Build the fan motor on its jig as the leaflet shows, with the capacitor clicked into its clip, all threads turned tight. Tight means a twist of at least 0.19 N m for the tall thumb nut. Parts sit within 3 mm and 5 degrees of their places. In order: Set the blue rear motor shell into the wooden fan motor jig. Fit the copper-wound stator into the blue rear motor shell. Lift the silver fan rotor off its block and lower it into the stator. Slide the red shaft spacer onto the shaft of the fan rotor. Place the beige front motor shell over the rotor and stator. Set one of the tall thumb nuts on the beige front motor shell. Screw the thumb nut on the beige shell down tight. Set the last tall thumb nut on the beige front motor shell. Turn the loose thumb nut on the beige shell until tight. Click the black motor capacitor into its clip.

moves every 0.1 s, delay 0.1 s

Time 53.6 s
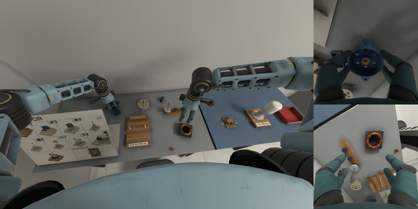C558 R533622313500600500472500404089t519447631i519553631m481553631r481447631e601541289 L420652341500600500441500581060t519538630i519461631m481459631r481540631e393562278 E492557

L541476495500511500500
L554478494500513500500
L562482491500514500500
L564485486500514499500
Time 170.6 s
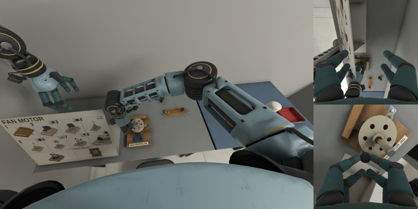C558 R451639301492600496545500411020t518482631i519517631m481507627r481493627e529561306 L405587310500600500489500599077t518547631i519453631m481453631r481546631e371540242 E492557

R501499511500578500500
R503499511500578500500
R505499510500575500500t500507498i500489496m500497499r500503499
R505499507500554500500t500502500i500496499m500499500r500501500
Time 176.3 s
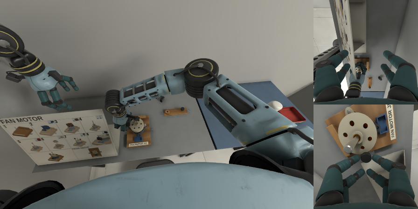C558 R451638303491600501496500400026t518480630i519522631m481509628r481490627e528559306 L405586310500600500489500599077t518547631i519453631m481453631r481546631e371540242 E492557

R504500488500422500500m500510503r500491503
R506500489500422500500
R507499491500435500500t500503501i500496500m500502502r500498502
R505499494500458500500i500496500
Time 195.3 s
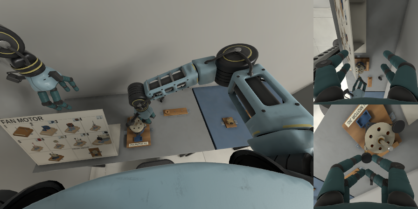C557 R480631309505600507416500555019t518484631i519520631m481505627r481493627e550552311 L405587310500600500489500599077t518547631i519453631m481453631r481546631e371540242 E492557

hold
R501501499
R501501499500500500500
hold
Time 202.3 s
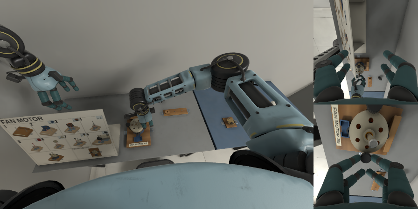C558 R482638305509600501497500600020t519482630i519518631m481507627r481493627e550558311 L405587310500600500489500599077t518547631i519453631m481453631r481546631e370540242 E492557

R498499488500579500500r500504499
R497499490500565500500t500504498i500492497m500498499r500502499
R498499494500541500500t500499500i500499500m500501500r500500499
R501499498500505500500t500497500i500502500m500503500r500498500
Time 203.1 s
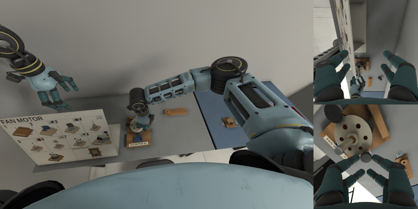C557 R482638304509600498525500597027t519479631i519522631m481510628r481490627e550559311 L405587310500600500489500599077t518547631i519453631m481453631r481546631e370540242 E492557

R500499511500422500500m500507502r500493502
R498499510500422500500m500508503r500492503
R496499509500422500500m500506502r500494502
R496500507500435500500t500504501i500495500m500500502r500500502
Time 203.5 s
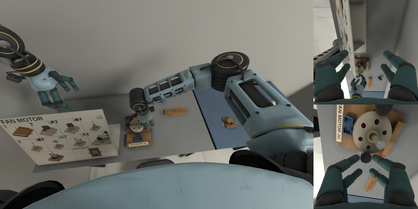C558 R482638307507600504451500587027t519479631i519522631m481517630r481483629e549556311 L405587310500600500489500599077t518547631i519453631m481453631r481546631e370540242 E492557

R497500504500458500500
R500499500500493500500t500504500i500495500
R504499496500530500500t500501499i500496499m500497499r500502499
R506499492500557500500t500505497i500491496m500492496r500507497
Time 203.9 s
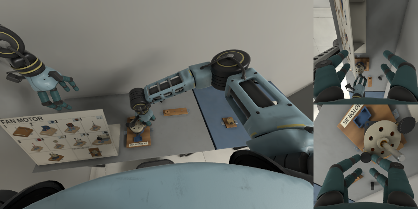C558 R481638309506600506424500565022t519482631i519519632m481516631r481484631e549555311 L405587310500600500489500599077t518547631i519453631m481453631r481546631e370540242 E492557

R507499490500572500500t500508496i500486494m500488494r500512495
R505499488500577500500
R503499488500579500500t500509497i500485495m500492497r500508497
R500499487500579500500m500496499
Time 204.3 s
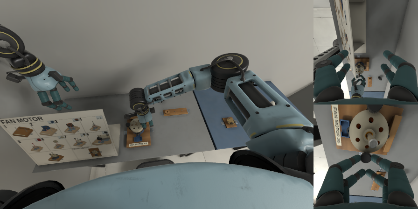C558 R482638305509600500497500600020t519483630i519518631m481507626r481493627e550558310 L405587310500600500489500599077t518547631i519453631m481453631r481546631e370540242 E492557

R498499488500579500500e501508499
R497499490500565500500e501504500
R498499493500542500500e501502500
R500499496
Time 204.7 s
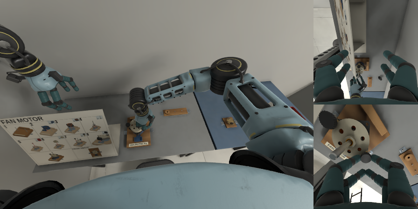C558 R481638302507600494563500578019t519483630i519518631m481506627r481493627e550560310 L405587310500600500489500599077t518547631i519453631m481453631r481546631e370540242 E492557

hold
hold
hold
Rt500506498i500489496m500498499r500502499
R502499499500494500500t500502500i500496499m500499500r500501500
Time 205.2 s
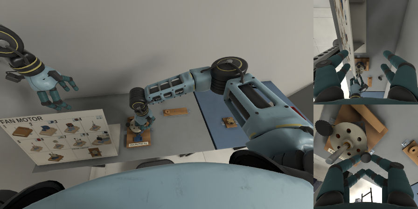C558 R481638302507600494571500571019t519483630i519518631m481506627r481493627e550560310 L405586310500600500489500599077t518547631i519453631m481453631r481546631e371540242 E492557

R504499502500474501500t500499500i500501500m500501500r500499500
R505499505500450501500t500497500i500503500m500503500r500497500
R505499508501433500500m500503500r500497500
R504500510501425500500
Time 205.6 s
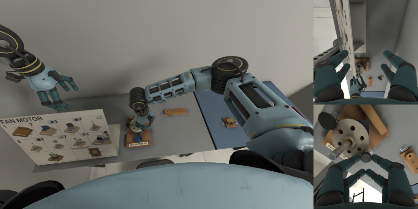C558 R482637303507600495553500585023t519481630i519520631m481507627r481492627e550559311 L405586310500600500489500599077t518547631i519453631m481453631r481546631e370540242 E492557

R501500511501423500500t500501500
R499500511500422500500t500501500m500507502r500494502
R496499510500422500500t500499501m500509503r500492503
R496499508500426500500t500503501i500495500m500506504r500495503
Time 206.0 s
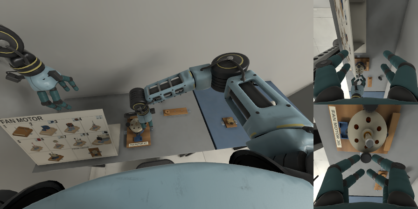C558 R482638307508600503460500592025t519481630i519521631m481512628r481488628e549556311 L405586310500600500489500599077t518547631i519453631m481453631r481546631e370540242 E492557

R497499505500446500500
R499499502500473500500t500504500
R502499498500513500500t500502499i500496498m500497499r500503499
R505500494500545500500t500506497i500490496m500492496r500508497
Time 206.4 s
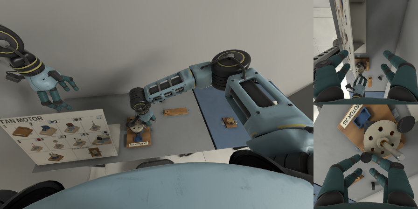C558 R480637309505600507418500557022t519482632i519520632m481516631r481484631e549555311 L405586310500600500489500599077t518547631i519453631m481453631r481546631e370540242 E492557

R507500491500567500500t500509496i500485494m500487494r500513495
R506499489500575500500i500486495
R504499488500578500500t500509497i500485495m500492497r500508497
R501499487500579500500m500496499e500507499
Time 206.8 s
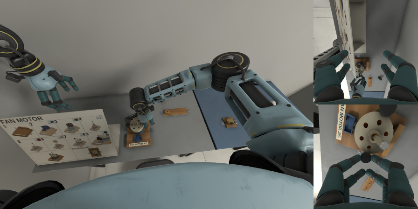C558 R482638306508600502475500597019t519483630i519518631m481507627r481493627e550558311 L405586310500600500489500599077t518547631i519453631m481453631r481546631e370540242 E492557

R499499488500579500500e500507499
R497499489500575500500t500507498i500489496m500497499r500503499e501507499
R498499492500553500500t500502500i500496499m500499500r500501500e503504500
R499499495500525500500t500499500i500501500m500501500r500499500e501502500
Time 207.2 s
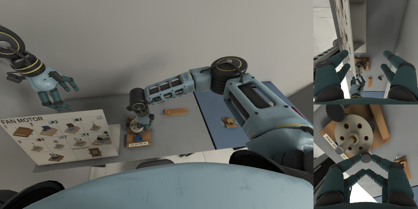C558 R481638303507600495558500582020t519483631i519518631m481507627r481493627e550560310 L405587310500600500489500599077t518547631i519453631m481453631r481546631e370540242 E492557

R503499500500486500500t500497500i500503500m500503500r500497500
R505499505500455500500i500503500m500503500r500497500
R505500508500434500500t500498500
R504500510500425500500m500505501r500494501
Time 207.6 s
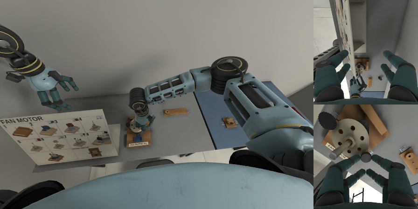C558 R482638303508600495553500585025t519480631i519521631m481509627r481491627e550559310 L405586310500600500489500599077t518547631i519453631m481453631r481546631e370540242 E492557

R501500511500423500500i500499500m500508502r500492502
R499499511500422500500i500499500m500509503r500491503
R496499510500422500500t500499500m500508502r500492502
R495499508500426500500t500504500i500495500m500501502r500499502
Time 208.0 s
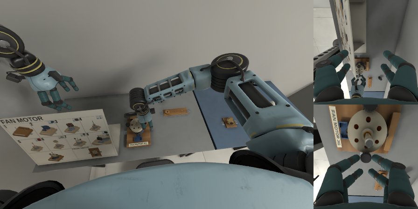C558 R482638307508600503461500592026t519479631i519521631m481516629r481483630e549556311 L405587310500600500489500599077t518547631i519453631m481453631r481546631e370540242 E492557

R496500505500446500500
R499500502500473500500r500503501
R503499498500512500500t500502499i500495498m500497499r500503499
R506499494500545500500t500505498i500490496m500492497r500508497
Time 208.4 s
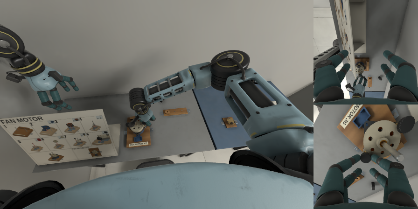C557 R480638309505600507418500557022t519482631i519519631m481517631r481483631e549555311 L405587310500600500489500599077t518547631i519453631m481453631r481546631e370540242 E492557

R507499491500567500500t500508497i500485494m500488495r500512495
R506499489500576500500m500490496
R504499488501578500500t500510497i500484495m500492497r500508497
R502499487501578500500e503505500
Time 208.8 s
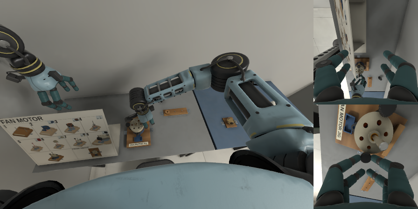C558 R482638306509600502475501597020t519482631i519518631m481507627r481493627e550558310 L405587310500600500489500599077t518547631i519453631m481453631r481546631e370540242 E492557

R499499487500579500500
R497499488500575500500t500507498i500488496m500498499r500503499
R498499492500554500500t500502500i500496499m500499500r500501500
R500499496500525500500t500498500i500501500m500501500r500499500
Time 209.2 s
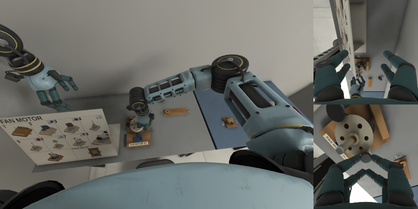C558 R482637303508600496550500587019t519483631i519518631m481506627r481493627e550559311 L405586310500600500489500599077t518547631i519453631m481453631r481546631e371540242 E492557

R503500500500486501500t500496500i500503500m500503500r500497500
R505500505500454500500m500504500r500496500
R505500508500434500500m500503500r500497500
R503499511500425500500t500501500
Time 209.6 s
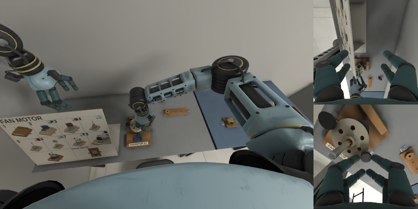C557 R482637303508600496544500590026t519479631i519521631m481509627r481490627e550558311 L405586310500600500489500599077t518547631i519453631m481453631r481546631e370540242 E492557

R501499511500423500500t500501500m500504501r500496501
R499500510500422500500t500501500m500507502r500493502
R497499509501422500500t500499500m500508503r500492503
R495499508500426500500t500504500i500495500m500503503r500497503
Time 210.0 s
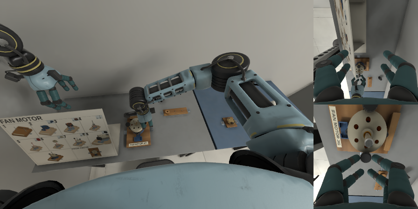C558 R482637307508600503461500592025t519480631i519521631m481514628r481486629e549556311 L405586310500600500489500599077t518547631i519453631m481453631r481546631e371540242 E492557

R496499505500446500500t500503500i500494499m500499501r500501501
R498500502500473500500t500504500i500495500m500499501r500501501
R503500498500513500500t500501499i500496498m500498499r500502499
R506500494500545500500t500505498i500490497m500494498r500507498
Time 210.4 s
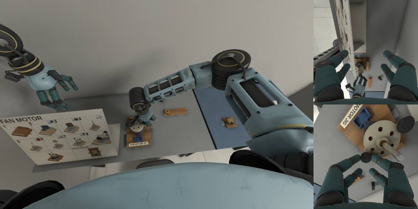C558 R480637309505600507418500557021t519482631i519519632m481516630r481484631e549555311 L405586310500600500489500599077t518547631i519453631m481453631r481546631e370540242 E492557

R507500491500567500500t500509496i500485494m500488495r500512495
R506499489500575500500e500506499
R504499488500578500500t500509497i500484494m500491497r500509496e500507499
R502499487500578500500m500496499r500504499e501507499
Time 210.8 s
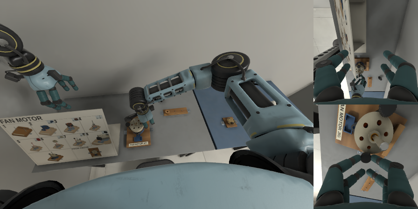C558 R482638306509600502475500597019t519483630i519518631m481507627r481493627e549558311 L405586310500600500489500599077t518547631i519453631m481453631r481546631e370540242 E492557

R499499487500579500500r500504499e502509499
R497499489500575500500e502509499
R498499492500554500500e502505500
R499499495500530500500e502503500
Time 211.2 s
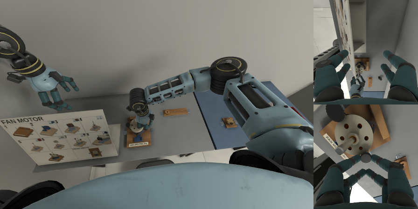C558 R481638303507600495558500582019t519483630i519518631m481507627r481494628e550561310 L405587310500600500489500599077t518547631i519453631m481453631r481546631e370540242 E492557

hold
hold
hold
hold
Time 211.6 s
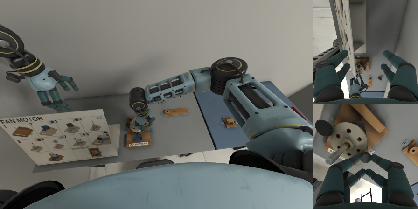C558 R481638302506600493571500571019t519483630i519518631m481507627r481494628e550560310 L405586310500600500489500599077t518547631i519453631m481453631r481546631e370540242 E492557

Rt500504499i500492498m500498499r500502499
R502499499501495500500t499500500i500499500m500499500r500499500
R504499502501474501500t500498500i500502500m500502500r500498500
R505499505500451500500t500497500i500503500m500504500r500496500
R505500508500433500500
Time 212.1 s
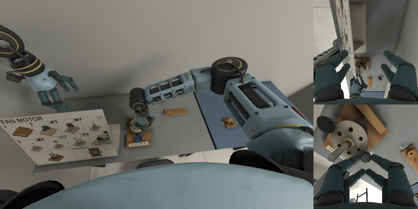C558 R482638303507600496553500585024t518481630i519520631m481508628r481492628e550560311 L405586310500600500489500599077t518547631i519453631m481453631r481546631e370540242 E492557

R504500510500425500500t500498500r500498500
R501500511500423500500t500501500m500503501r500498501
R499499510500422500500t500501500m500507502r500493502
R496499509500422500500t500500501m500509503r500491503
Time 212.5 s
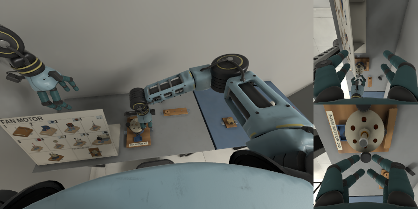C558 R482638307508600502471500596026t519480630i519522631m481512628r481488628e549557311 L405587310500600500489500599077t518547631i519453631m481453631r481546631e370540242 E492557

R495499508500426500500t500503501i500495500m500504503r500495503
R496499506501446500500t500504501
R499500502500474500500t500503499i500494499m500497500r500503500
R503499498500513500500t500505498i500490497m500491497r500509497
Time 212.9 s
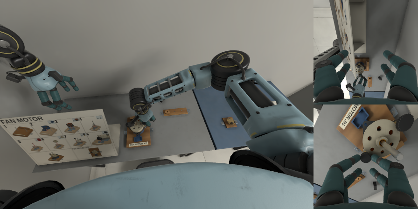C558 R480638309505600507418500557022t519482632i519519632m481516631r481483631e549555311 L405587310500600500489500599077t518547631i519453631m481453631r481546631e370540242 E492557

R506500494500545500500t500509496i500485494m500487494r500514494
R507499491500566500500i500485494m500488495
R506499489500575500500t500510497i500484494m500491497r500510497
R504499488500578500500r500505498
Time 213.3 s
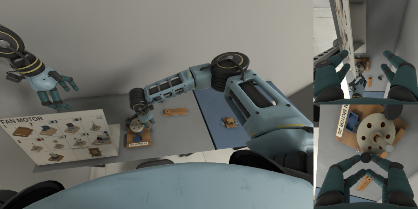C558 R482638307508600503464500593019t519483631i519518631m481506627r481494627e549557311 L405587310500600500489500599077t518547631i519453631m481453631r481546631e370540242 E492557

R502499487500579500500e501507499
R499499487500579500500r500505498
R497499489500575500500t500506498i500489496m500497499r500503499
R498499492500553500500t500502500i500496499m500499500r500501500
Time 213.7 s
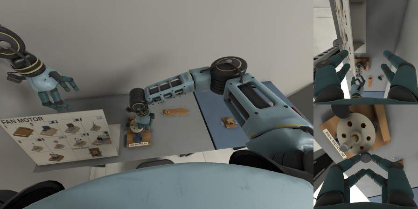C558 R482639303508600495550500587019t518483631i519518631m481506628r481494628e550561310 L405587310500600500489500599077t518547631i519453631m481453631r481546631e370540242 E492557

R500499495500525500500t500499500i500501500m500501500r500499500
R503499500500486500500t500497500i500503500m500503500r500497500
R505500505500455500500t500496500i500504500m500504500r500496500
R505500508500434500500
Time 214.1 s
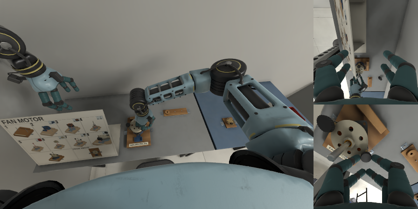C558 R482639303508600495553500585025t518480631i519521631m481509628r481491628e550561310 L405587310500600500489500599077t518547631i519453631m481453631r481546631e370540242 E492557

R504500510500425500500t500499500m500504500r500496500
R501499511500423500500i500499500m500508502r500492502
R499499510500422500500i500499500m500509502r500491502
R496499510500422500500
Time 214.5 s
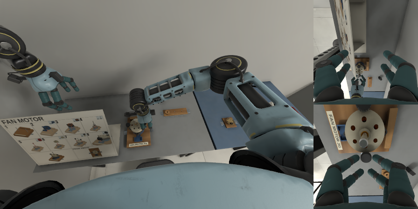C558 R482639307509600502471500596027t518479631i519522631m481515629r481485629e549558311 L405587310500600500489500599077t518547631i519453631m481453631r481546631e370540242 E492557

R495499508500426501500t500505500i500494500m500501502r500499502
R496499505500446500500t500503499i500495498m500497500r500503500
R499499502500473500500t500504500i500495500m500498501r500502501
R503500498500512500500t500502499i500495498m500498499r500502499
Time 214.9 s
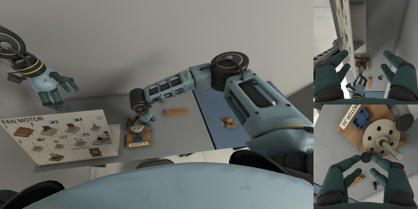C558 R480638309505600507418500557022t519481631i519520631m481516630r481484630e549556311 L405587310500600500489500599077t518547631i519453631m481453631r481546631e370540242 E492557

R506500494500545501500t500506498i500490497m500494498r500506498
R507500491500567501500t500509496i500484494m500488495r500512495
R506499489500576500500
R504499488500578500500t500509497i500484494m500491497r500508497e501506500
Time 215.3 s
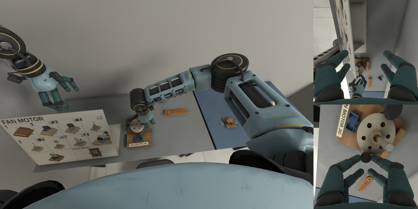C558 R482639307508600503464500593019t518483630i519518631m481508627r481492627e550558311 L405587310500600500489500599077t518547631i519453631m481453631r481546631e370540242 E492557

R501499487500578500500m500496499
R499499488500578500500
R497499489500575500500t500507498i500488496m500498499r500502499
R498499492500554500500t500502500i500496499m500499500r500501500
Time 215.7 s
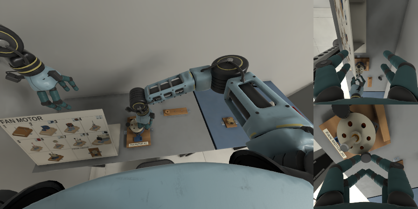C558 R482637303508600497540500592019t518483630i519518631m481506627r481493627e550559310 L405586310500600500489500599077t518547631i519453631m481453631r481546631e370540242 E492557

R499499495500526500500t500499500i500501500m500501500r500499500
R503499500500486500500t500497500i500503500m500503500r500497500
R505500505500454500500m500503500r500497500
R505500508500433500500
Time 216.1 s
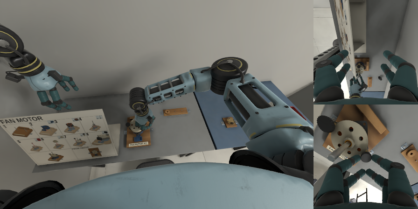C558 R481637302507600495560500580024t518481631i519521631m481508627r481491627e550560310 L405586310500600500489500599077t518547631i519453631m481453631r481546631e370540242 E492557

R504500510500425500500t500501500i500501500
R501499511500423500500
R499499511500422500500t500501500i500499500m500505501r500496501
R496499509500422500500t500499500i500499500m500507502r500494502
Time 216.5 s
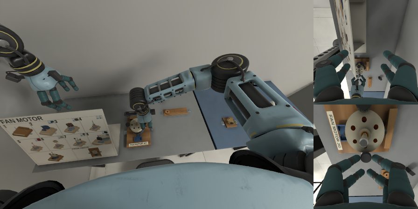C558 R482637306508600501481500598025t518481631i519522631m481510628r481490627e550558311 L405586310500600500489500599077t518547631i519453631m481453631r481546631e370540242 E492557

R495499508501426500500t500503501i500495500m500506504r500495504
R496499505501446500500t500500501i500499500m500504503r500495503
R499500502500474500500t500504499i500493498m500496500r500503500
R503500498500513500500t500507497i500488496m500489496r500510496
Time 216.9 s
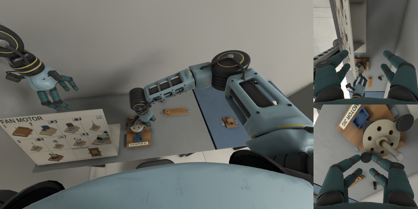C558 R480637309505600507418500557022t518481631i519520631m481516631r481484631e549555311 L405586310500600500489500599077t518547631i519453631m481453631r481546631e370540242 E492557

R506500495500545500500t500509497i500485495m500487495r500513495
R507499491500567500500t500508497i500486495
R506499489500575500500t500509497i500485495m500493498r500507498e501507499
R504499488500578500500m500495498e501507499
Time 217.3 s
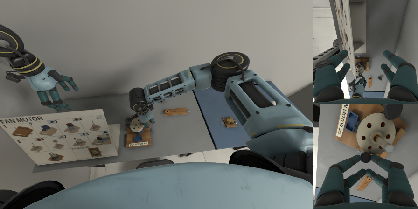C558 R482638307508600503464500593019t518483630i519518631m481506627r481493627e549557311 L405586310500600500489500599077t518547631i519453631m481453631r481546631e370540242 E492557

R502499487500578500500e501507499
R499499487500579501500e504507500
R497499488500575500500e504507500
R498499492500554500500e504506500
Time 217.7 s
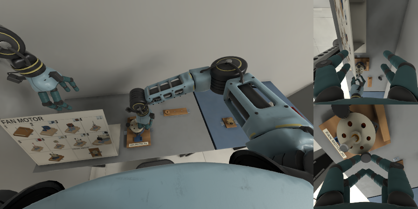C558 R482638303507600496549500587019t518483630i519518631m481506628r481494628e550559310 L405586310500600500489500599077t518547631i519453631m481453631r481546631e370540242 E492557

R499499495500530500500
hold
hold
hold
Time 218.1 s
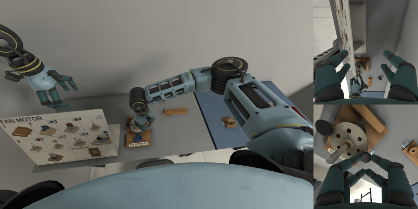C558 R481637302506600494571500571019t518483630i519518631m481506628r481494628e551560310 L405586310500600500489500599077t518547631i519453631m481453631r481546631e371540242 E492557

hold
Rt500505499i500492498m500497499r500502499
R502499499500495500500t500501500i500501500m500499500r500499500
R504499502500474500500t500498500i500502500m500502500r500498500
R506500505500451500500t500496500i500504500m500504500r500496500
R506500508500433500500m500504500
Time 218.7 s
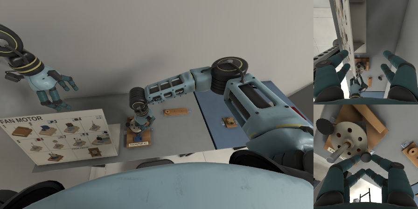C558 R481637302507600495560500580023t518481631i519521631m481507628r481492628e550559310 L405586310500600500489500599077t518547631i519453631m481453631r481546631e371540242 E492557

R504500510500425500500
R501499511500423500500t500500499i500499500m500508502r500493502
R499499511500422500500t500501500i500499500m500509502r500491502
R496499510500422500500t500500501m500509502r500491502
